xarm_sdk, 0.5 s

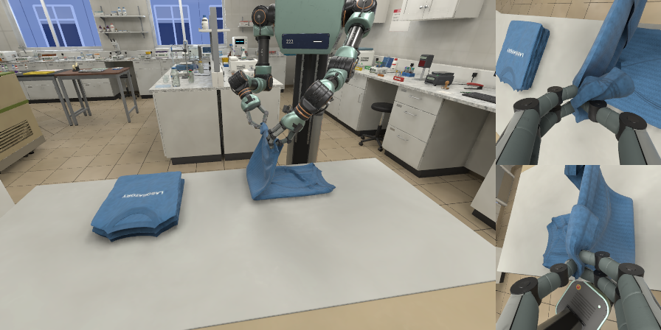R 467 -86 1041, 24 61 -76, 59 -71 -38, 0, tips 0 -8 143, 12 9 145, -12 7 145. L 650 33 1043, 8 -58 -81, -71 54 -46, 0, tips 0 8 143, 12 -8 145, -12 -10 145. Base. Camera 1445 290 1412, -80 -37 -48, -41 91 -1
right.set_servo_cartesian([466.7, -86.0, 1041.1, -153.0, -32.1, 24.3])
right.set_gripper_position(0)
right.move_thumb(0.0, -8.5, 143.2)
right.move_index(11.5, 8.5, 144.8)
right.move_middle(-11.5, 7.3, 144.6)
left.set_servo_cartesian([650.2, 33.0, 1042.7, -150.4, -21.8, -138.9])
left.set_gripper_position(3)
left.move_thumb(0.0, 8.4, 142.9)
left.move_index(11.5, -8.2, 145.2)
left.move_middle(-11.5, -10.0, 145.3)
base.move(0.0, 0.0, 0.0)

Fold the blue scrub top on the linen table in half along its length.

right.set_servo_cartesian([466.3, -85.0, 1041.2, -153.0, -32.0, 24.3])
right.move_thumb(0.0, 8.8, 133.7)
right.move_index(11.5, -5.4, 138.5)
right.move_middle(-11.5, -5.3, 139.2)
left.set_servo_cartesian([650.2, 34.1, 1043.0, -150.4, -21.8, -138.9])
left.set_gripper_position(0)
left.move_thumb(0.0, -8.4, 133.9)
left.move_index(11.5, 4.9, 138.5)
left.move_middle(-11.5, 4.3, 138.6)
base.move(-0.4, 0.7, 0.0)
